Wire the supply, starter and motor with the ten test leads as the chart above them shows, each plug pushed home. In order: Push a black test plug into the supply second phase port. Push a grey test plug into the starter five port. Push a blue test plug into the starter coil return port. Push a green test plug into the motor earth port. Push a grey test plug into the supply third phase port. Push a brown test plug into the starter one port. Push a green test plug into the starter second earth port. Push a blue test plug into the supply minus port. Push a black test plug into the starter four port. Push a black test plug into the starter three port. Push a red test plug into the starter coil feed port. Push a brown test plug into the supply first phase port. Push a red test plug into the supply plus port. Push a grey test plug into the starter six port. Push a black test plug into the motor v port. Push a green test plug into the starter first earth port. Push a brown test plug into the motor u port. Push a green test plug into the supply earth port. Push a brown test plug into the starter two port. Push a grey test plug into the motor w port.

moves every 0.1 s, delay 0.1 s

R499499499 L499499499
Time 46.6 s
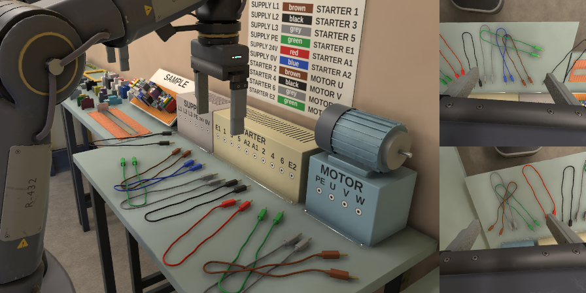C523 R498555407500600500453500588110e450516349 L436550499500600500453500588110e377518455

B501504501
B505514504
R499500500 B509528508
L499501503 B513541512
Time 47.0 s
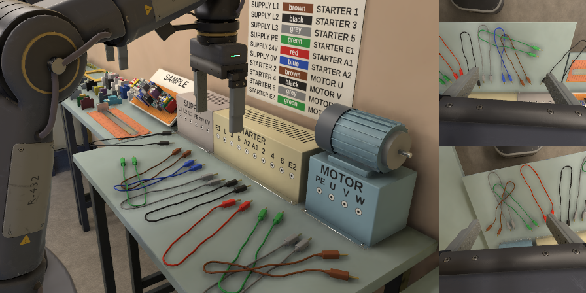C523 R498555411500600500452500588110e449516352 L434549503500600500452500588110e376518458

B515551515
B517557517
B517557517
B517555517
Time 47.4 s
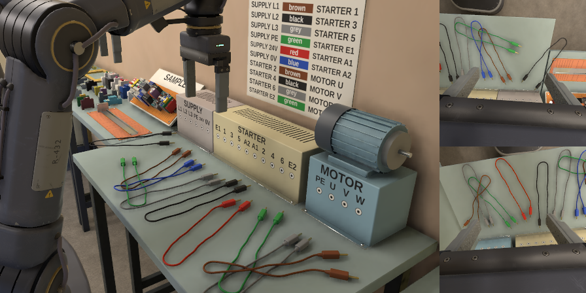C523 R491555439500600500448500585110e446516375 L423550528500600500448500585110e368518478

B515549515
B512538512
B508526508
B503511503
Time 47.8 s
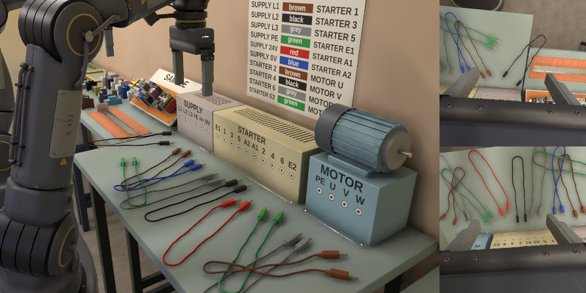C523 R484555463500600499445500583110e442516399 L413550550500600499445500583110e359518498

hold
hold
hold
hold
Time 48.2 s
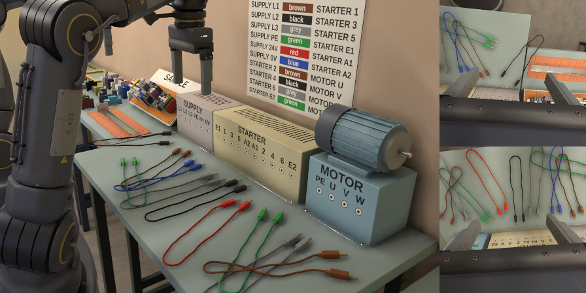C523 R484555464500600500445500583110e441516401 L412550550500600500445500583110e358518501

hold
hold
hold
R500507503501500498460 L503507503501502499460
R500517508502500496460 L507516508502503497460
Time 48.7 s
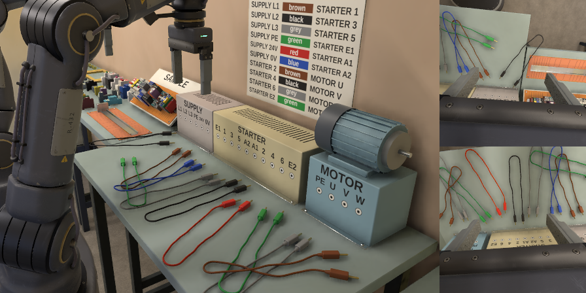C523 R483555464500600500444500583110e441516402 L412550550500600500444500583110e358518501

R499527514504501495460 L512525514503505495460
R499535518506501493500 L516532518504507494500
R500541521506501491460 L519538520504509493500
R500542522506501491460 L519539521504509492460
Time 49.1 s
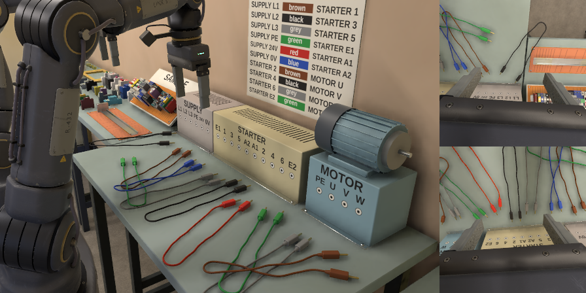C523 R484567470508600505445500584093e439516400 L418561556506600503451500587097e358519502

R500543523506501491460 L519540522505509491460
R500544524507501491460 L520541523505509491460
R500542523507501491472 L519539522504508491460
R500543522507501490500 L520540522503509491464
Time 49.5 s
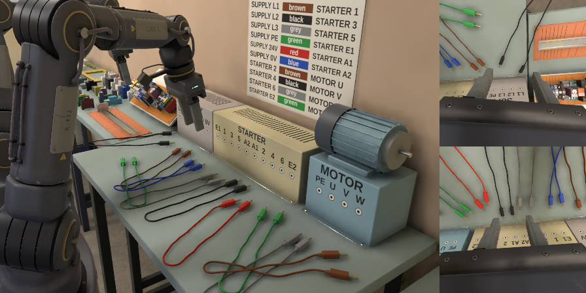C523 R484586481521597513447500585035e437516404 L426578566519598507463500593057e361520505

R500543522506501490500 L519540522503509491500
R500543523506501491500 L520541523503509491500
R501541522506501491500 L520541523503509491500
R501537519505501492500 L520540522503509491500
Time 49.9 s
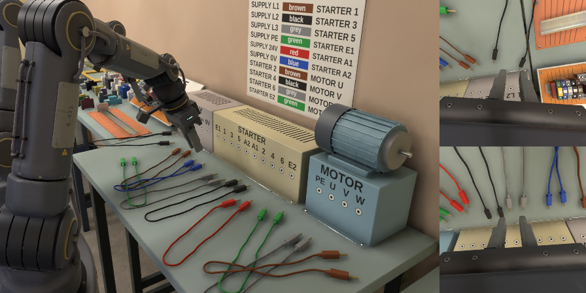C523 R484604491534592521448500585022e434518414 L435596576532594508476500597021e367523513

R500527514504500494500 L518537520502508491500
R499518509503500496500 L517533518501507492500
R500508503502500498500 L513525514501506494500
R500502500 L509516509501504496500
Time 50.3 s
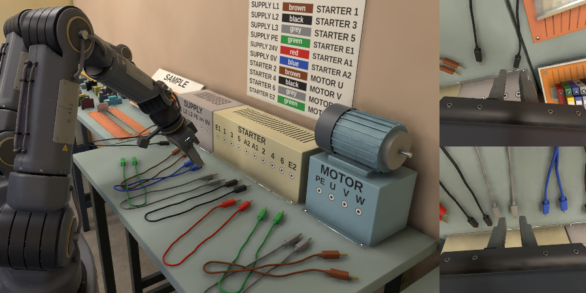C523 R484617498543587525449500586022e430522425 L443613586544590505488501599021e372531524

L504507503501502498500
L501501500
hold
L500499499
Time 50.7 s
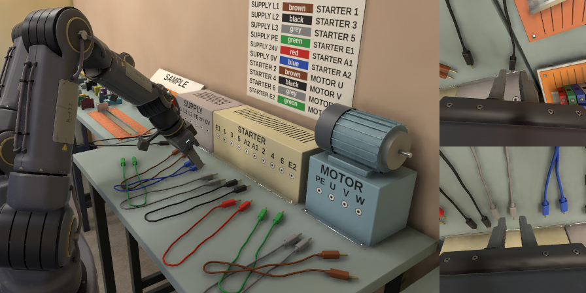C523 R484618498543586526449500586022e429522426 L445618588548588504492500600021e374535528

hold
hold
L500498498
R499498498 L500497497
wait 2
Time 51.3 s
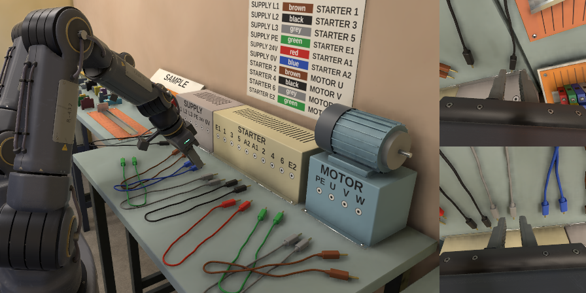C523 R484618498543586526449500586022e429522426 L445617588548588504492500600021e374535528

hold
R505508502500501500500 L504508500500500499500
R509516505 L508517500500500498500
R512522507 L511523501500500498500
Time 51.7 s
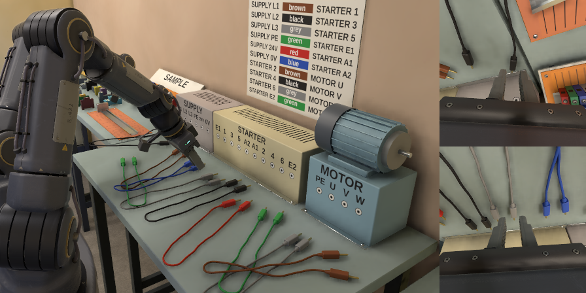C523 R486620499544586526449500586022e430523427 L446620588548587504492500600021e374535529

R512521506500500500500 L512522500
R509518504 L510518500
R506512502500500500500 L507511499
R503506500 L504505499
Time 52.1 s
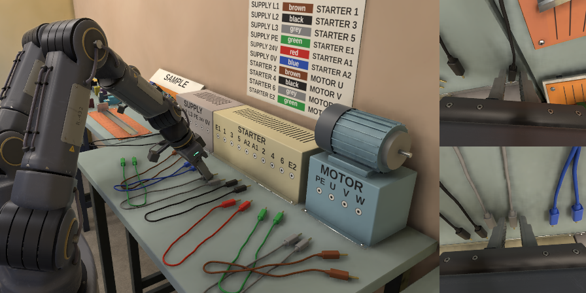C523 R490629502543586525449500586022e433528434 L451629589550587504492500600021e377540533

R501501499
hold
R499499499500500500479 L499499498501500500479
hold
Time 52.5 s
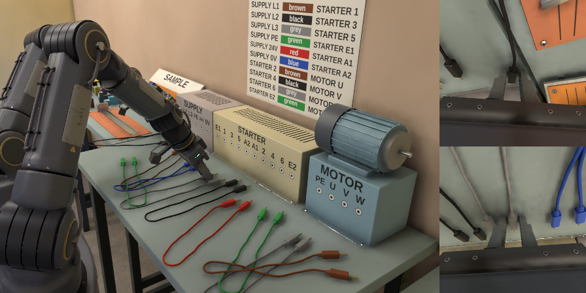C523 R491630502543586525449500586022e434529436 L452630589550587504492500600021e378541534

hold
L500498499
hold
hold
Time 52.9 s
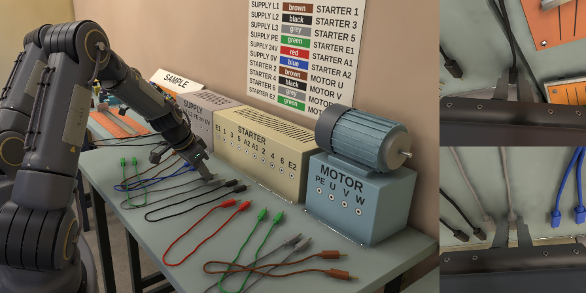C523 R491630502543587525449500586012e433529436 L452630589550587504492500600012e378541533

R499498498 L499498499
R496492497 L495492499
R492483494 L491484498500498499500
R487472491 L485474497500493499500
R483464489500499500500 L481466496500489500500
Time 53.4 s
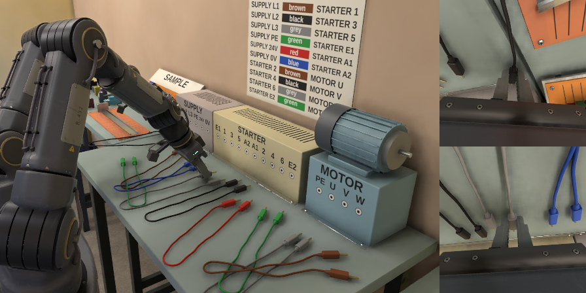C523 R489626501543587525449500586012e432527433 L450627589550586505491500600012e376539532

R484459490500498500500 L480460496500486500500
R490460493500498500500 L483459494500485500500
R510476507 L502471486500485501500
R530492521500499500500 L523482479499485501500
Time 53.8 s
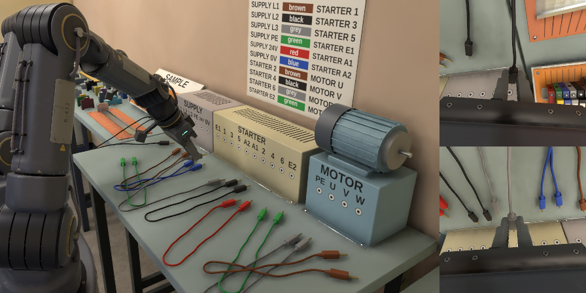C523 R483610498543586526448500585012e429520421 L442611587549586514472500596012e370529521

R541504526500498500500 L536494477499485500500
R539506525 L537499480500486500500
R531505520 L529507488501488500500
R523506515501499500500 L519513499501491499500
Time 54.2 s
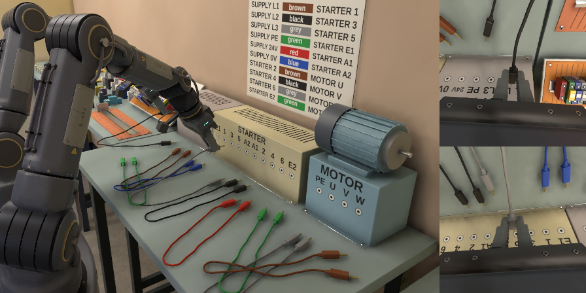C523 R498610508542587526446501584012e439526429 L454607579544587524452500588012e376525515

R515508510 L510515504500495499500
R508510505 L505513503
R503507501 L502508500
hold
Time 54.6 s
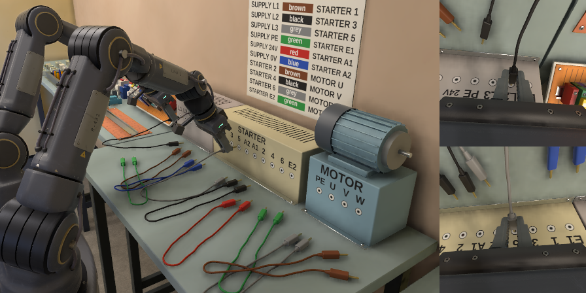C523 R505614513542587527445500584012e444531434 L460613580542586528444500583012e383527516

hold
hold
hold
hold
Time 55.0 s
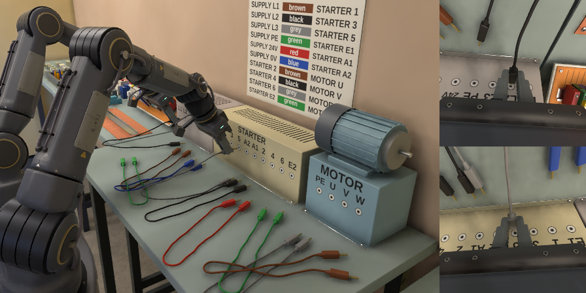C523 R505614513542587527445500584012e445531435 L460614580542586528445500583012e384528516

hold
R501499501 L501499500
R502499502500499500500 L503500501500500501500
R503499502 L505500501
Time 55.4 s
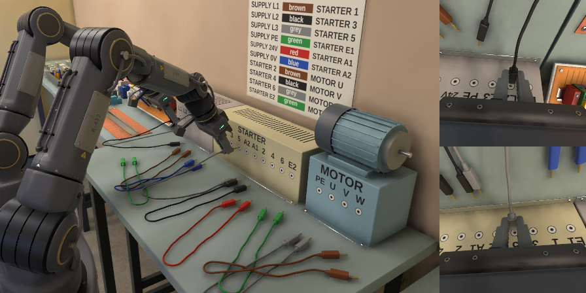C523 R505614513542587527445500584012e445531435 L461614580542586528445500583012e384528516

R505499502 L506499502
R507499504500500499500 L507498503
R509499505 L508499505500499499500
R511499507501500499500 L511499507
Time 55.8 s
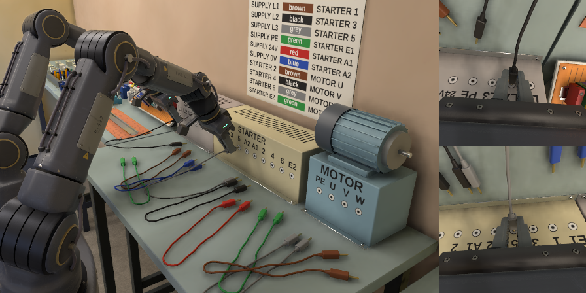C523 R508614515542587527445501583012e446533436 L463614581541587528444500583012e386529517

R514499509 L514499509501500499500
R515499510502500498500 L514499509502500498500
R518499511 L516499510
R516500510503499497500 L514499509
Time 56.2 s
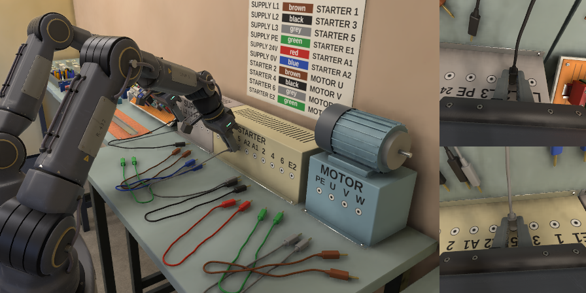C523 R510614517542587526445501584012e449535439 L466614583541587527444500583012e390532519

R513500509 L513499509
R508499506503499498500 L508499505502500498500
R503499502502500499500 L502499502501500499500
R500499500 L500499500
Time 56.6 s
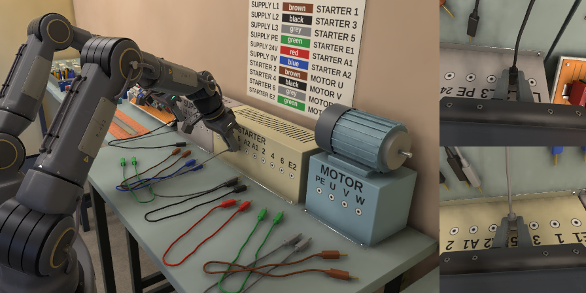C523 R510614517541587527445501583012e449536439 L466614583541587527444500583012e390532519

R499499499501500499500 L499499499
L500499499501500500500
R500499499
hold
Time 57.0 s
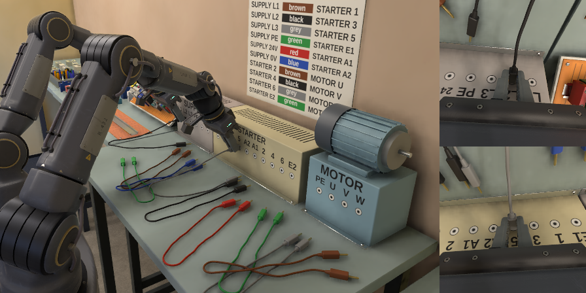C523 R510614517542587527445500584012e448534438 L466614583541587527445500583012e389531519

hold
hold
hold
R498498499
hold
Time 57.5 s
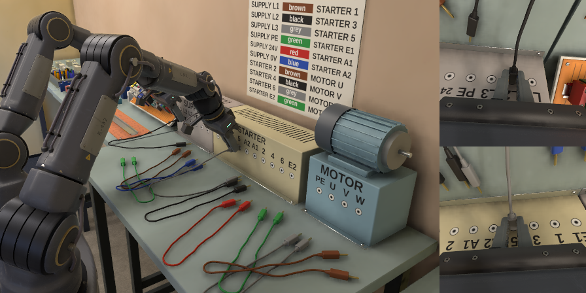C523 R510614517542587527445501583012e448534438 L466614583541587528445500583012e389531518

hold
R499499499
hold
hold
hold
R499499498500500500510 L499499499500500500510
R499499498500500500509 L499499498500500500509
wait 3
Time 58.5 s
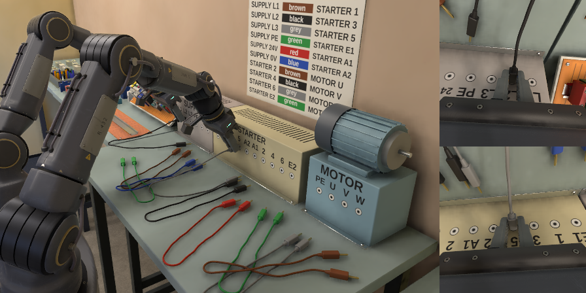C523 R510614517542587527445501583022e448534438 L466614583541587528445500583017e388531518

L500498499
R499496498 L498495498
R494487495 L494488495
R491480486500499500500 L492481486500499500500
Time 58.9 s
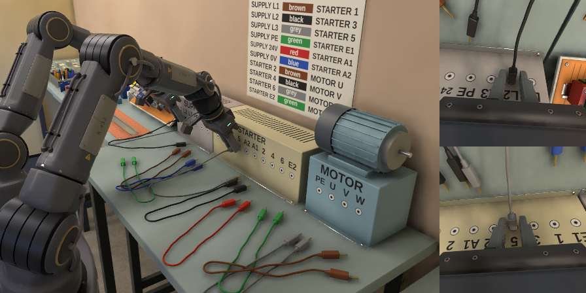C523 R510614516542587527445501583021e448534437 L465614583541587528445500583021e388530518

R495480470500497500500 L494480471
R503485456501495500500 L500485457500499500500
R510494449500493501500 L506495450500497500500
R514500447500492500500 L509502446500497500500
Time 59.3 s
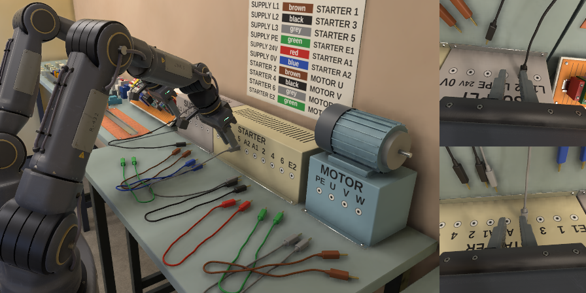C523 R508606505541586529442500581021e446526426 L463607572541587528443500582021e383524511

R516502447500491500500 L510505446500497500500
R515502445500490500500 L510504445500496500500
R515502445500490500500 L510504445500496500500
R515502446500491500500 L510505445500497500500
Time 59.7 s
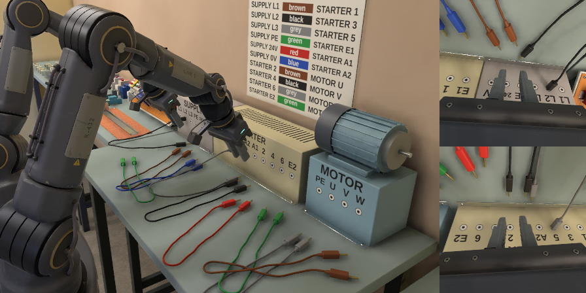C523 R515607483537586535431500572021e452520405 L467608549540587530439500579021e383519500

R515502445500491500500 L510504445500497500500
R515502446500491500500 L510504447500496500500
R515502446499490500500 L509504449500496500500
R515505451499490500500 L508504456499497500500
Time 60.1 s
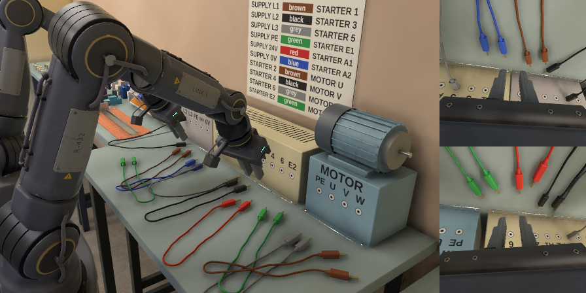C523 R521608459532586540422500562021e455520386 L472610526538587533435500576021e386517488

R516513457500491500500 L505503466499498500500
R515519471500492500500 L503502480
R511521489500494500500 L501500492
R506517501499496500500
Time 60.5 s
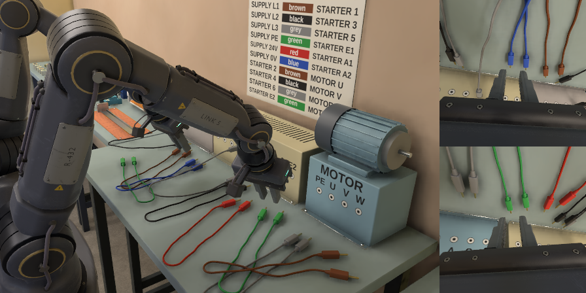C523 R528613441526586543414500551021e458522377 L474612511537587534433500574021e389517480

R502508503 L499499500500500499500
hold
hold
hold
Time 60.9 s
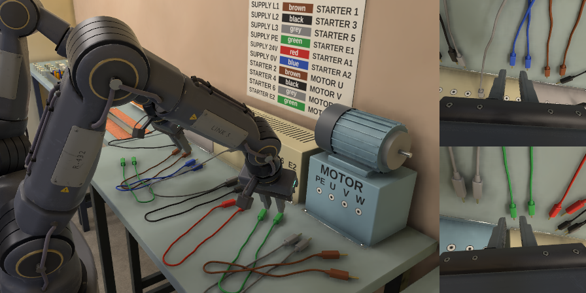C523 R530618441524587544412500548021e462524378 L475612511537586534433500574021e389517479

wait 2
R499499501 L498500501
hold
R499499501
hold
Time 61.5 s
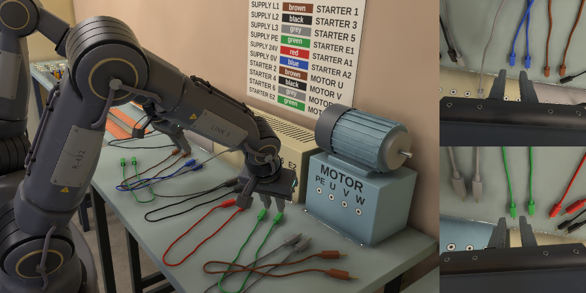C523 R530618442524587544412500548021e462524379 L474612511537586534433500574021e389517480

hold
R501505503 L502507503
R502510506 L506516507500499500500
R504515509 L511524510500498500500
R505517510 L513528511500498500500
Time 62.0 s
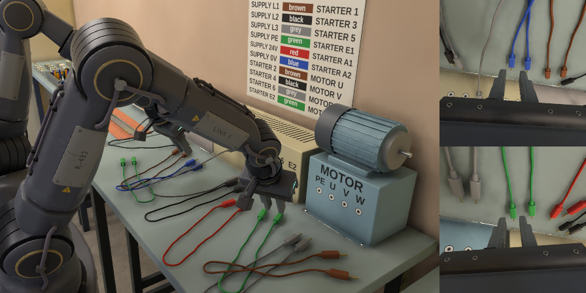C523 R531620443524587544412500548021e464525380 L476615512537587534432500573021e393518479

R504517509 L511526510
R503514508 L508521509
R502510506 L505515506
R501507504 L503511504
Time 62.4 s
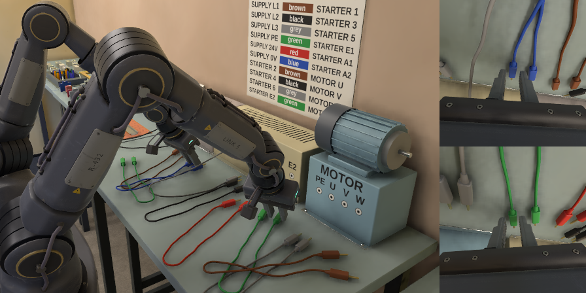C523 R533627447524587544412500548021e469528384 L481627517536587535431500572021e404523479

R500503502 L501506503
L500501501
hold
R499499500500500500479 L499499500500500500479
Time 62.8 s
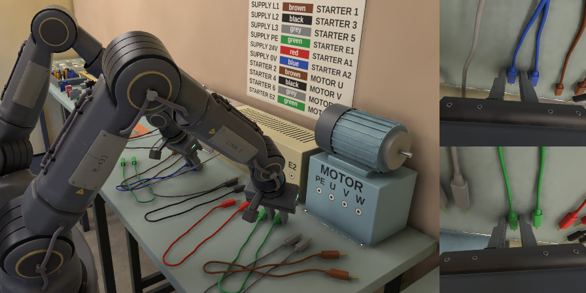C523 R534629448524587544412500548021e471529385 L482630518536587534431500572021e407524479

L499499500
hold
hold
hold
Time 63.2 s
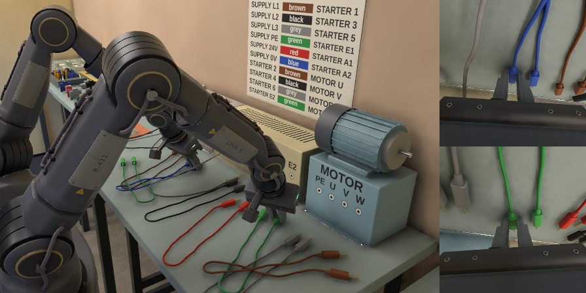C523 R534629448524587544412500548012e471529385 L482630518536587534431500572012e407524479

hold
R498498500 L498498500
R497493497500501499500 L495490496
R495485493500502499500 L491480492500501500500
R492475488500506500500 L486467487500502500500
R490468484500510500500 L484460484500504500500
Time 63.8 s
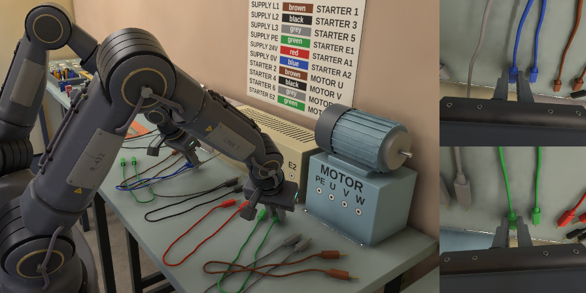C523 R533627447525587543413501550012e468527384 L481625516536587534431500573012e403522479

R489462482500513500500 L492457481500505500500
R493461483500515500500 L506462480500505500500
R509470493500515500500 L528477483500505500500
R526480505500514500500 L546491486500505500500
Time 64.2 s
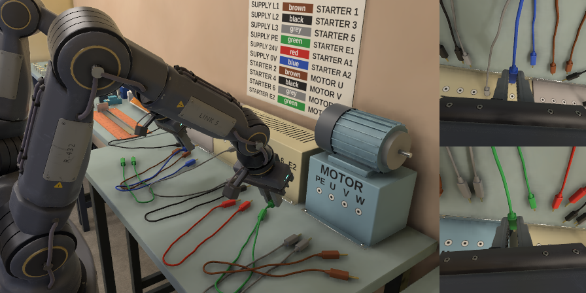C523 R529612440533586538424500564012e455520379 L478609508539586532436500577012e390517480

R537492514500514501500 L555499488500505500500
R537499517500514500500 L553501490500505499500
R527507515500511499500 L543507498500504499500
R516513510500508499500 L530513506500503499500
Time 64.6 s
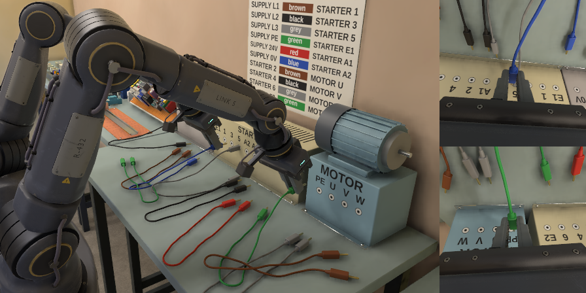C523 R543607444539587530439500579012e460522388 L500607503540587529442500581012e405523479

R509515506 L518515508500502499500
R504513504 L509514506
R501507501 L503509503
hold
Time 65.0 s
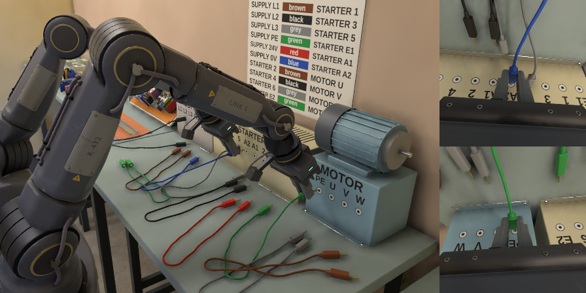C523 R549613447542587527445500583012e465525395 L510613505542587528444500583012e414529480

hold
hold
R500499502500501500500 L500499500
R501499504 L502499501500501500500
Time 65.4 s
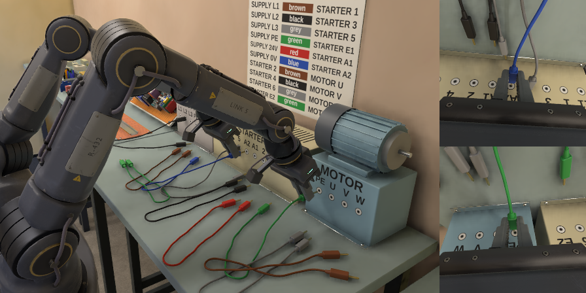C523 R549614447542587528445500583012e465525395 L510614505542586528444500583012e415529480

R502499505 L503499502
R504499504 L504499504
R506499505 L506500505
R507499506 L508499506
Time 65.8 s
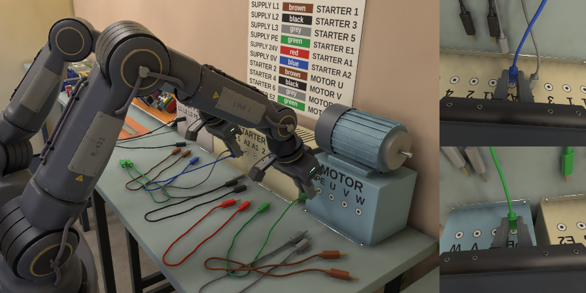C523 R551614449542587527445500584012e466526397 L512614507542587527445500584012e416530481

R510499508 L510499507501500499500
R513499510501500498500 L513499509501500498500
R513499510 L513499510501500497500
R516499512502500497500 L516499511
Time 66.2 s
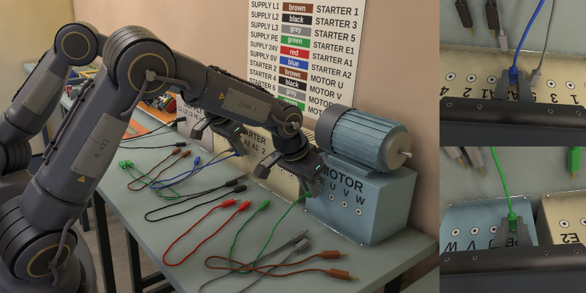C523 R553614451541587526446500584012e469528399 L515614509541587528445500583012e419533482

R514499510 L514499510
R512499509 L513499509
R507499506502500497500 L508499505501500497500
R502499502501500498500 L502499502500500498500
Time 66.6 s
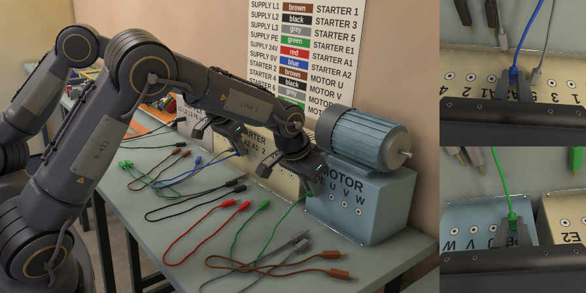C523 R554614451541587526445500584012e470530400 L515614509541587528445499583012e420535483

R499499501501500499500 L499499500
R498499500 L498499499500500499500
hold
hold
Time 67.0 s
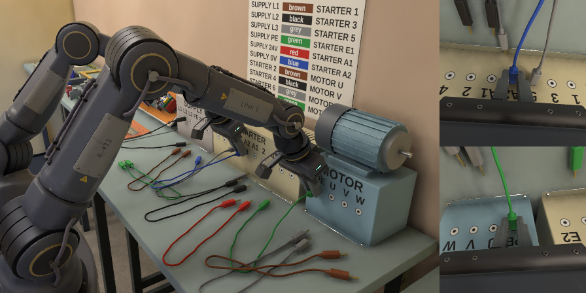C523 R554614451541587527445500584012e469528399 L515614509541587527445500583012e419533483

R498498500 B500500500
R498498500500500500500
hold
hold
hold
